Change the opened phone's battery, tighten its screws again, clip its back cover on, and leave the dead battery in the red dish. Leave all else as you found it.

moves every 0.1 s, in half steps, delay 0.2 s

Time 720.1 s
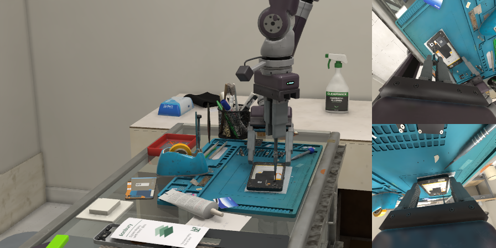C515 R544614587488580441598500480074e582506622 L544589559500600500470500595014e568467550

L502494500500412502500
L502498500500390502500
L502498500502386500500
L502498500502386500500
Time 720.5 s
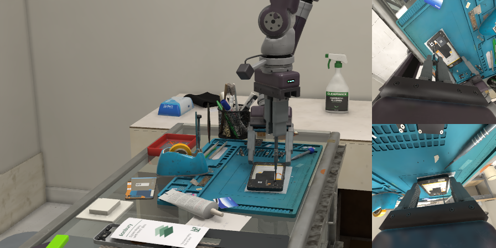C515 R544614587488580441598500480074e582506622 L544588559500600500438500578014e569466550

L502498500500386500500
L502498500500386500500
L502498500500386500500
L502498500502384500500
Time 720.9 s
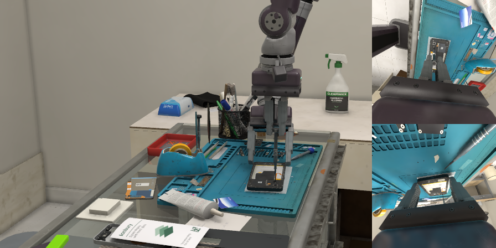C515 R544614587488580441598500480074e582506622 L544588559500600500400500496014e569466550

L504498500502386500500
L502498500502386500500
L502498500500386500500
L502498500500384500500
